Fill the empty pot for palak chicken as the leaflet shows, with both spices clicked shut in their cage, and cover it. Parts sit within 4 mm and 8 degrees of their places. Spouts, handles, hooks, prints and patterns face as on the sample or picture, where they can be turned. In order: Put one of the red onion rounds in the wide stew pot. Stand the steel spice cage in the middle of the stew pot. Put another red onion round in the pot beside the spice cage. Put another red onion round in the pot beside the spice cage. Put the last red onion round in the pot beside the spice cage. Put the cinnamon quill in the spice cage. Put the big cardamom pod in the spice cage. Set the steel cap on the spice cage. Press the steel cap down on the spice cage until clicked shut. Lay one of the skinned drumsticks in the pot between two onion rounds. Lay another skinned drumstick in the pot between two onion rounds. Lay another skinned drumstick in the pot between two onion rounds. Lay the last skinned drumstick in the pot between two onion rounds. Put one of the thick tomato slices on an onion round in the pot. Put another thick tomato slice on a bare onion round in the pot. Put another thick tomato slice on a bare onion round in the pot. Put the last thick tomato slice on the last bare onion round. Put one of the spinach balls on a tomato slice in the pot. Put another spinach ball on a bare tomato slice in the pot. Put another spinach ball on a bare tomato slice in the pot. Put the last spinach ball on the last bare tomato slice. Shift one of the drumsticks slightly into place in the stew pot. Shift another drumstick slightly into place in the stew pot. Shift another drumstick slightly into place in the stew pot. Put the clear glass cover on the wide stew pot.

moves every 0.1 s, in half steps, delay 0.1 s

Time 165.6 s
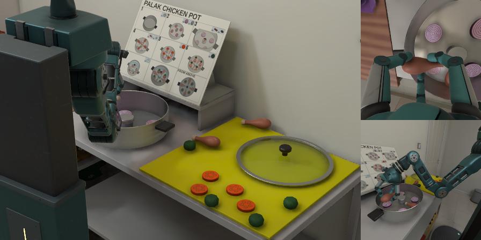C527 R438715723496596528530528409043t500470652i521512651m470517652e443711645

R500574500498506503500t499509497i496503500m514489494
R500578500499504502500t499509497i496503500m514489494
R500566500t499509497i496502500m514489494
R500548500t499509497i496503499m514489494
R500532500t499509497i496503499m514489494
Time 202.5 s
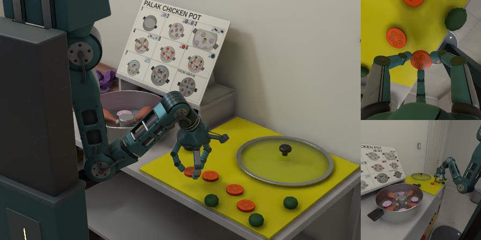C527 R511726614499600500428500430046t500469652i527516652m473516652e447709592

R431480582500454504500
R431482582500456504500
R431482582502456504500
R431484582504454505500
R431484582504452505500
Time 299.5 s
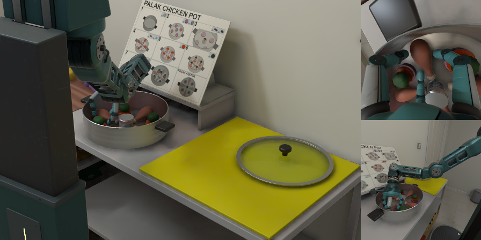C527 R435737721472596505596528501061t500461652i534520653m467519652e454680654

R500464496498502499500
R505448480495512497500
R511440462494524494500
R516444442492534493500
R520452421491540492500
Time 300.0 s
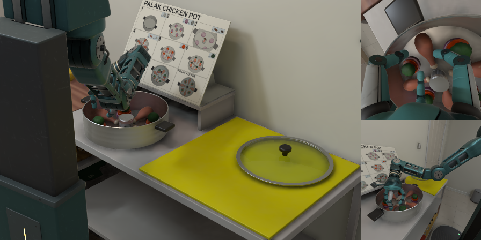C527 R436727717475597505596525492062t500461652i534520653m466519652e453686649

R526458408489542491500
R527462406489544491500
R521468419491536492500
R516478439494524494500
R511488467497514498500
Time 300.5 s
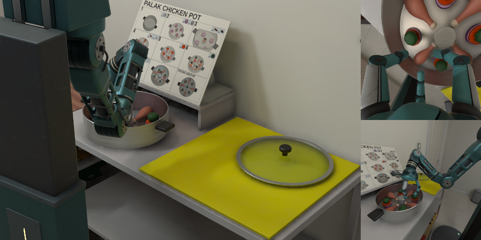C527 R443715694485599505588516455062t500461652i534520653m466520652e452699631

R505496489
hold
hold
R500500500
hold
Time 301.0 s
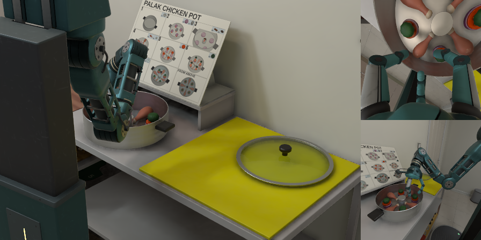C527 R444714690486599505585514450062t500461652i534520653m466520652e452700628

hold
R502522501491500499500
R502548501481500500500
R501570503471500501500
R500580504467498501500
R501572503477498500500
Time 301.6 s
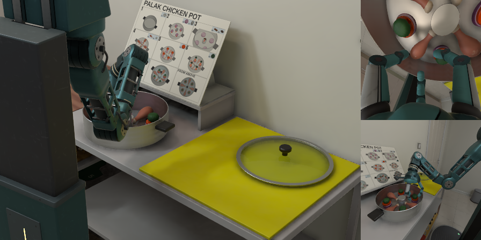C527 R444723689486599491585508448062t500461652i534520653m466520652e451699630

R502556501491500499500
R501540498
R499524497
R501512498
hold
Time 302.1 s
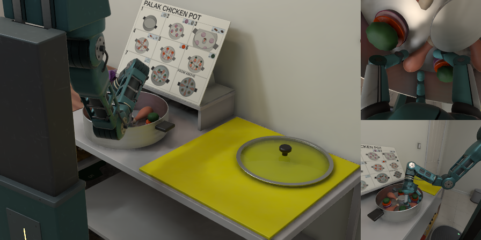C527 R444737689486597480585502448062t500461652i534520653m466520652e451699630

hold
hold
hold
R500500500t500502500i497498499m502499500
Rt500508500i492495499m507496500
Rt500512500i489494500m510494500
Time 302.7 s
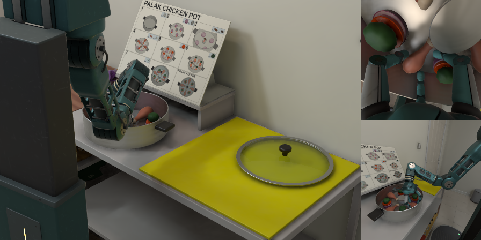C527 R444738689486597481585502448059t500462652i533519652m467519652e451699630

Rt500508500i494496500m507496500
Rt500501499i498499499m505497498
Rt500505497i495497497m510494496
Rt500508496i491495495m513493494
Rt500510497m511494496
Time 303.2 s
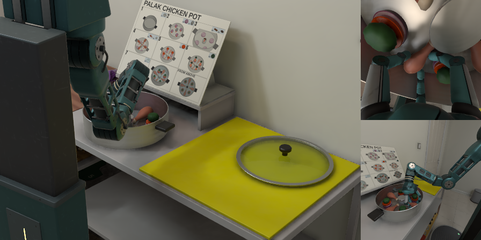C527 R444738689486597481585502448046t500466652i523513651m472516652e451699630

Rt500512497i494496498m513493496
Ri496498499
Rt500512496
hold
hold
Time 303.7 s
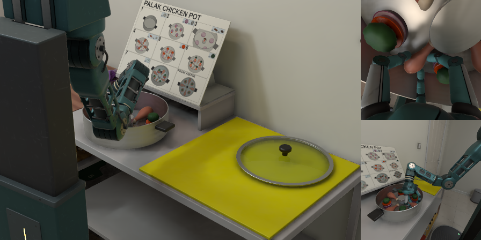C527 R444738689486597481585502448042t500467652i520512649m473516652e451699630

R498496499
R498494499
R497494498t500511497i497497499m511492496
R492498498i497497499m511492496
R493502496i497497499m511492496
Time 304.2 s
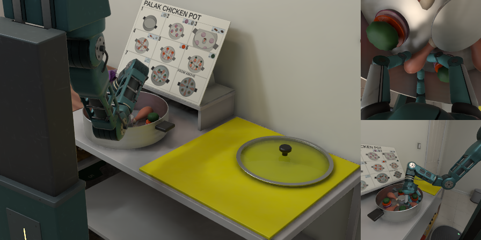C527 R444737689486597481585502448042t500467652i520512650m473516652e450699630

R497504498t500509497i497498499m508494497
Rt500503499i499499500m503498499
R500502500t500499500i501500500m499500500
Rt500499500i501501500m499501500
Rt500499500i502501500m499501500
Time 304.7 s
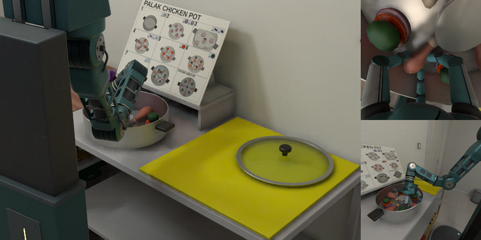C527 R443738689486597481585502448044t500465653i521512650m472516652e450700629

Rt500498500i503502500m498501500
Rt500495500i507504501m496502500
Ri509505502m495503500
Rt500498500i509505502m497502500
hold
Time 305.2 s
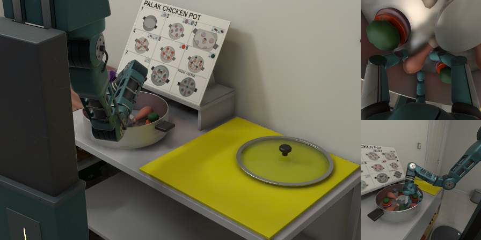C527 R443738689486597481585502448057t500460653i528516651m467519652e450700629

Rt500501500i504502501
hold
hold
R500484500
R504464500501502498500
R522444506500512488500
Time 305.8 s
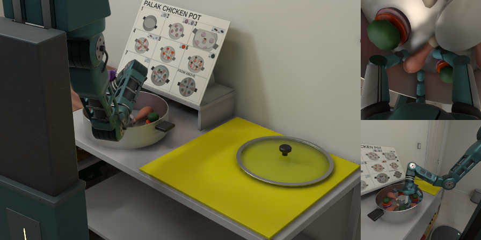C527 R443737688486597481585502448061t500461653i533519652m466519652e450700629

R544432513500524477500
R567436517501534468500
R582448519503540464500
R589456523505542465500
R587462522504538467500
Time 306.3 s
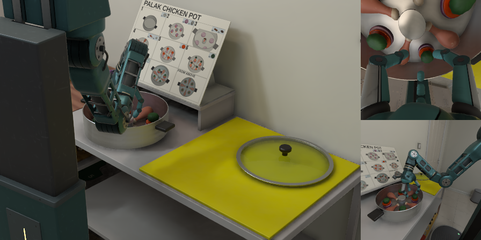C527 R457720692503599484569486429061t500461653i533519653m466519652e452696635

R569472518503528476500
R547482512502518485500
R524490507
R506496501
R500500500501500498500
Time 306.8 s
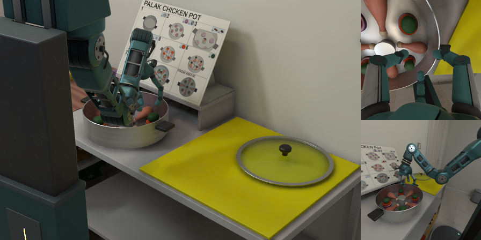C527 R474714697518597483546477415061t500461653i533519653m466519652e456692640

hold
hold
hold
R501522498504500498500
R503548495508500495500
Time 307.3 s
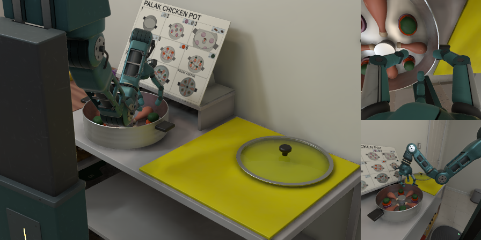C527 R474714697518597484546477414061t500461653i533519653m466519652e455692640

R503568495511500490500
R503578495514500488500
R500574496510498492500
R499560497
R502542501501500498500
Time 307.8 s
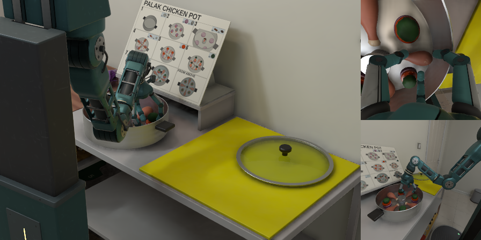C527 R475731696526596492545481413061t500461653i533519653m466519652e451700628

R502526501
R500512500
hold
hold
R500500500500504500500
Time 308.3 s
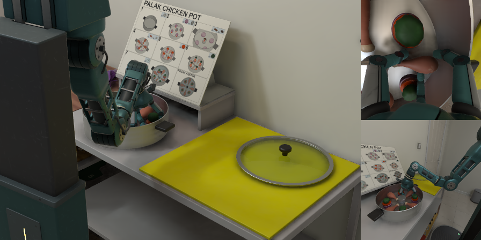C527 R475738696526596493545481413061t500461653i533519653m466520652e450702625

R500500500500508500500t500503500i497499500m502499500
Rt500509500i493496500m507496500
Rt500513500i490494500m510494500
Rt500506500i496497500m509495500
Rt500503499i498499499m501499499
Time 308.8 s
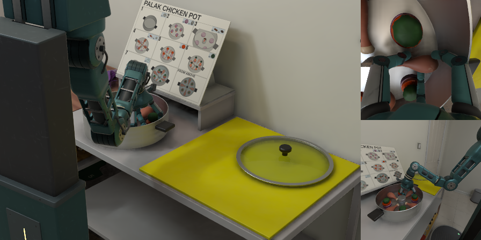C527 R475738696526596492542481411050t500469653i529517653m470517653e450702625

Rt500503498i493496497m506496497
Rt500508497i488493495m511494495
Rt500510496i485491494m516491494
Rt500508497i486492495
Rt500506498i487493496
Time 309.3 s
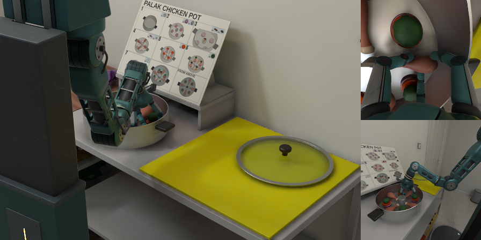C527 R475738696526596492542481411045t500474651i527516652m470517652e450702625

Ri488494496m515492495
Ri488494496
Ri488494496
Ri488495496m515492495
Ri488495496m515492495
Ri487495496m515492495
R500496500500498500500i487495496m515492495
R500492500498496499500i487496496m515492495
R501490498498492496500i487496496m516492495
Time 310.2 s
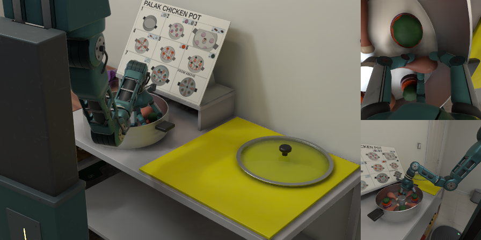C527 R475737696526596492542481411043t500475651i526515652m470517652e450702625

R502494497496490495500i487496496m516492495
R503500495496492495500t500504499i487497496m516492495
R505504496498494496500t500503499i490498497m512494496
Rt500501500i497499499m504498499
Rt500499500i501500500m499500500
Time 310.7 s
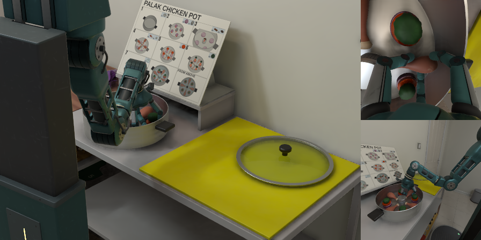C527 R476737695530595491548477415043t500475651i526515652m470517652e450701626

R500500500i501501500
Rt500498500i501501500m499501500
Rt500497500i502501500m499501500
Rt500492500i505503500m496502500
Rt500490500i506503500m495503499
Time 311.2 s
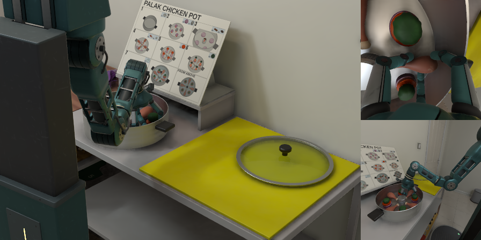C527 R476737695530595491548477415049t500472651i528516652m467519653e450702625

Rt500492501m498501500
Rt500495501m501499500
hold
Ri502501501m502499500
Ri502501501
Ri503502501
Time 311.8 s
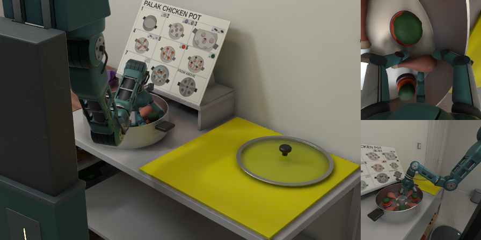C527 R476737695530595491548477415061t500462652i533519653m466520653e450702625

hold
R502498501
R503484499
R503464499
R503436499501504503500i503502500
R507416497502508504500t500502500i498499500m503498500
R532416486507520504500t500505500i496497500m505497500
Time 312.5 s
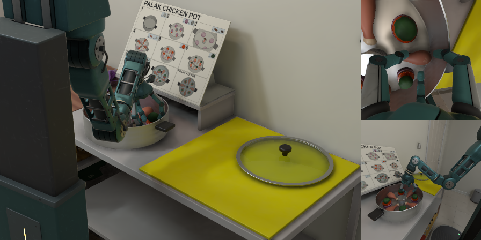C527 R476729695530595491547478415061t500462652i534519653m466520653e451700628

R558430474511530505500
R582460465511538505500t500502500i497498499m503498499
R597486460511542505500t500506499i492495498m508495498
R602498459511542505500t500501500i499499500m501500500
R600500458511542505500
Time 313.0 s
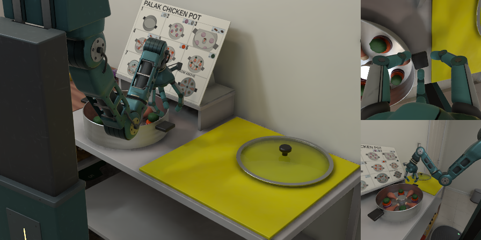C527 R496714686523597494517489402045t500469652i527515652m474515652e460698629

R599500460511542505500
R599500460510542503500
R600500458510542503500t500499500
R600500458509542505500
R600500458509538505500
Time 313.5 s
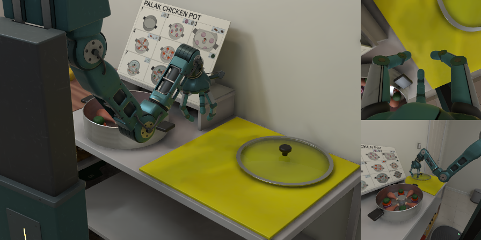C527 R521714676516599495481498402049t500467652i528516652m472516652e472696624

R600500458506532506500
R600498458504526505500
R600498458504522505500
R600502458504520505500
R599502460504522505500
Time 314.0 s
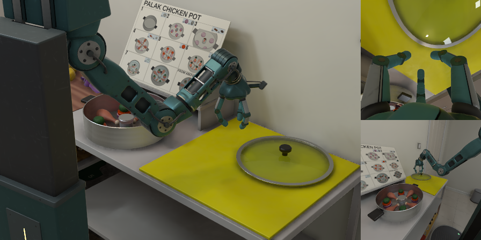C527 R551714663507600498452501413050t500467652i528516652m472516652e487689620

R599504460502528504500
R599508460502532504500
R597514460502538504500
R593518463503542502500
R572518471503536502500
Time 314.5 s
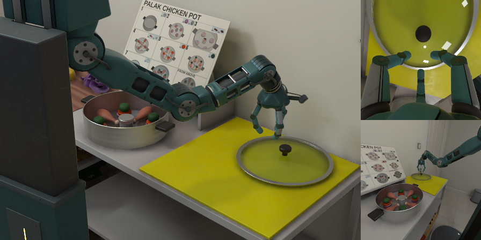C527 R579717652501600499427500431050t500467652i528516652m472516652e504675617

R546514481502526501500
R523508493501514498500
R507502500499504497500
hold
hold
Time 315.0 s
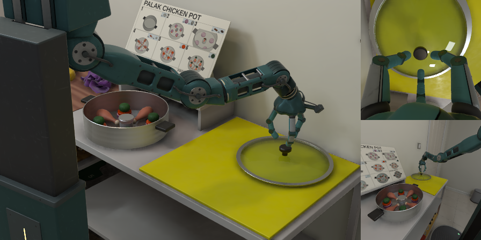C527 R588719649500600500417500444050t500467652i528516652m472516652e511664616

hold
hold
R500520500
R500540500
R499546502
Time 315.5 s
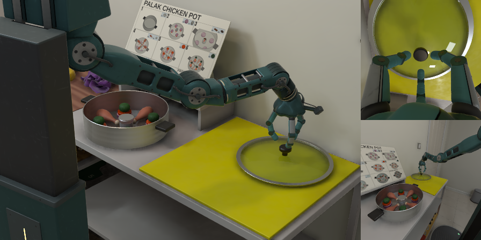C527 R588722649500600500417500444050t500467652i528516652m472516652e511664617

R502540501
R502532501
R500522500
R500510500
hold
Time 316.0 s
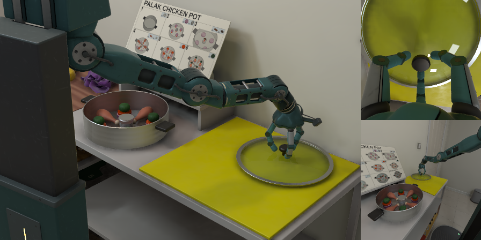C527 R588731649500600500417500444050t500467652i528516652m472516652e512663617

hold
Rt500502500i498499500m502499500
Rt500508500i493496500m507496500
Rt500511500i490494500m510494500
Rt500511500i489494500m510494500
Rt500502500i496498499m504498499
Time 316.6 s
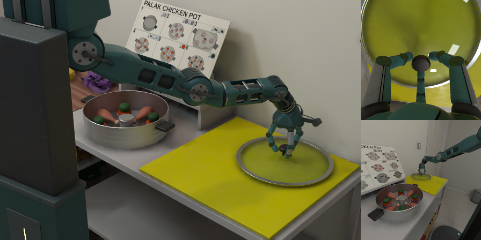C527 R588731649500600500417500444037t500474652i523513653m477513653e512662617

Rt500511495i485491492m514492492
Rt500520489i474485482m525485483
Rt500525486i469482478m530483479
Rt500515492i480489487m520489487
Rt500511495i485491492m514491492
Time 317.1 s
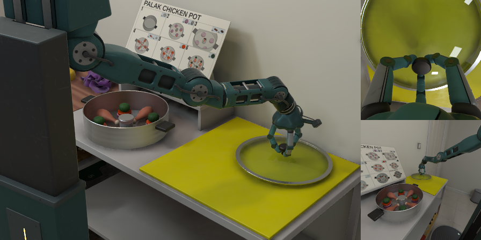C527 R588732649500600500417500444018t500482649i514508649m486508649e512663617

hold
hold
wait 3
R500492500
hold
hold
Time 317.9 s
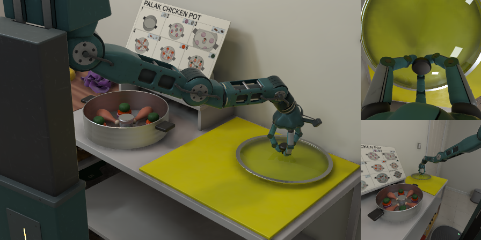C527 R588731649500600500417500444017t500482649i514508649m486508649e512662617

hold
R497480501
R493464500
R478446498500492500500
R457442497500482500500t500514493i482489489m517489489
